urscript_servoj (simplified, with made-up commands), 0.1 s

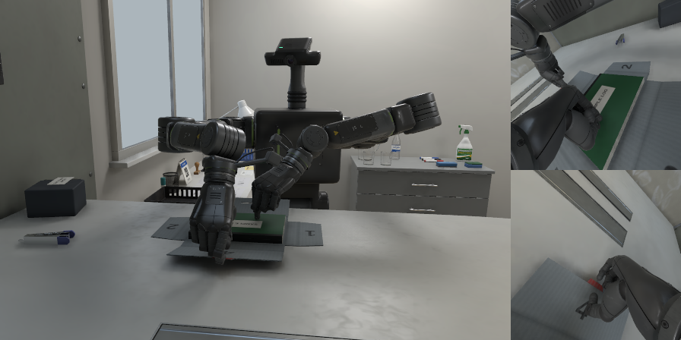R joints 96 28 -92 58 76 -72 41, 658 -222 24, -15 2 -99, 98 -15 -15, 16, tips 17 25 107, 17 69 108, 6 44 74, -10 40 66, -22 39 60. L joints 107 12 -106 97 78 -35 54, 441 -148 33, -5 -25 -97, -68 72 -15, 0, tips 21 -44 80, 17 -47 124, 6 -43 74, -10 -40 67, -22 -38 60. Torso joints 380. Camera 1375 -188 346, -98 3 -21, 3 100 0
right: servoj([1.6808, 0.4838, -1.6059, 1.0082, 1.3191, -1.2548, 0.7205])
right: rq_move(213)
right: set_thumb([0.017, 0.025, 0.107])
right: set_index([0.017, 0.069, 0.108])
right: set_middle([0.006, 0.044, 0.074])
right: set_ring([-0.010, 0.040, 0.066])
right: set_little([-0.022, 0.039, 0.060])
left: servoj([1.8647, 0.2164, -1.8451, 1.6974, 1.3597, -0.6052, 0.9394])
left: rq_move(255)
left: set_thumb([0.021, -0.044, 0.080])
left: set_index([0.017, -0.047, 0.124])
left: set_middle([0.006, -0.043, 0.074])
left: set_ring([-0.010, -0.040, 0.067])
left: set_little([-0.022, -0.038, 0.060])
set_torso([0.380])

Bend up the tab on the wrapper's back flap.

right: servoj([1.6793, 0.5105, -1.6336, 1.0697, 1.3177, -1.2375, 0.7638])
right: rq_move(212)
right: set_index([0.017, 0.069, 0.107])
right: set_middle([0.006, 0.044, 0.075])
right: set_ring([-0.010, 0.041, 0.066])
right: set_little([-0.021, 0.039, 0.060])
left: servoj([1.8506, 0.2118, -1.8531, 1.6903, 1.3394, -0.5968, 0.9492])
left: set_index([0.017, -0.048, 0.125])
left: set_middle([0.006, -0.044, 0.075])
